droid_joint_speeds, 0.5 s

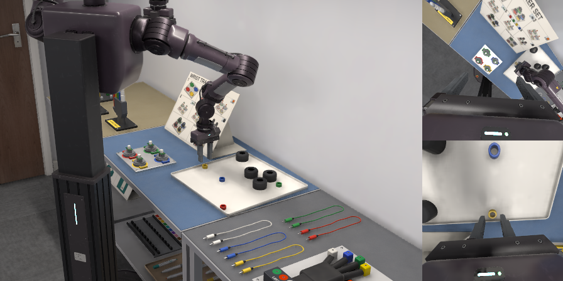R joints 44 59 -85 99 -57 -27 65, 354 -274 51, 0 0 -100, -83 55 0, 33. L joints 153 -5 -130 95 -36 58 -164, 440 -49 501, 0 0 -100, 0 -100 0, 110. Torso joints 857. Base. Camera -1547 -992 971, 87 32 -38, 34 -94 0

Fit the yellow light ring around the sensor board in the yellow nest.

[-0.07, -0.09, -0.03, -0.16, 0.13, 0.00, -0.11, 0.70, 0.00, 0.00, 0.00, 0.00, 0.00, 0.00, 0.00, 0.00, 0.000, 0.000, 0.000, 0.000]
